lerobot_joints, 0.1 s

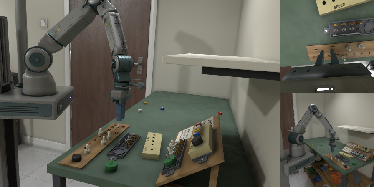R joints -13 40 -44 123 48 36 -43, 446 -159 871, 0 0 -100, -37 -93 0, 20. Torso joints 536. Base. Camera 450 -1057 1164, 8 98 -20, 100 -7 6
{"j1.pos": -13.5, "j2.pos": 39.6, "j3.pos": -43.8, "j4.pos": 122.9, "j5.pos": 48.1, "j6.pos": 36.2, "j7.pos": -43.1, "grip.pos": 19, "t1.pos": 535.6, "forward.pos": 0.0, "left.pos": 0.0, "turn_left.pos": 0.0}

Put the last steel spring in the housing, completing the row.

{"j1.pos": -16.8, "j2.pos": 39.0, "j3.pos": -42.4, "j4.pos": 126.0, "j5.pos": 50.1, "j6.pos": 33.5, "j7.pos": -41.6, "grip.pos": 19, "t1.pos": 535.8, "forward.pos": 0.0, "left.pos": 0.0, "turn_left.pos": 0.0}
